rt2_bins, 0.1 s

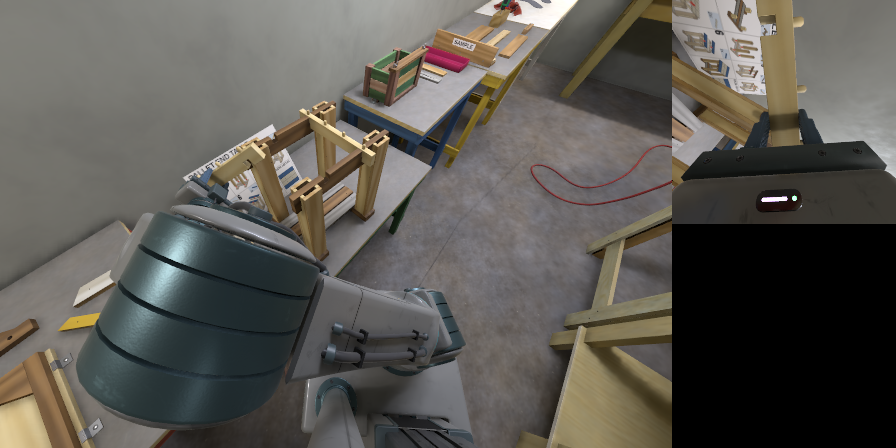R 383 486 385, 94 22 -26, 10 55 83, 39. Base. Camera -8 154 819, 53 3 -85, 5 -100 0

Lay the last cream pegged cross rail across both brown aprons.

0 134 122 136 136 123 117 187 128 128 128
